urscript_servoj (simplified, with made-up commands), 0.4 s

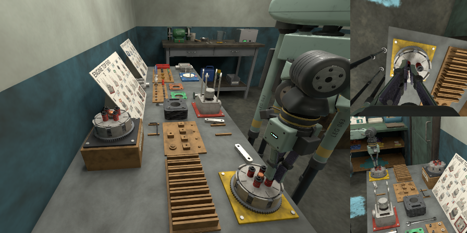R joints -83 102 69 135 -113 -95 -119, 532 67 105, 1 0 -100, 90 -44 1, 5. Torso joints 594. Base. Camera 903 116 431, -58 -64 -51, -75 67 1
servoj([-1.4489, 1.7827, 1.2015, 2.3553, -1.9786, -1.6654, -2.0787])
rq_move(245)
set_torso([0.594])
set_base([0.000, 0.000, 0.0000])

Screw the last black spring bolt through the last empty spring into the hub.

servoj([-1.4319, 1.7383, 1.1857, 2.3577, -1.9625, -1.7086, -1.1519])
rq_move(255)
set_base([0.000, 0.000, -0.0001])
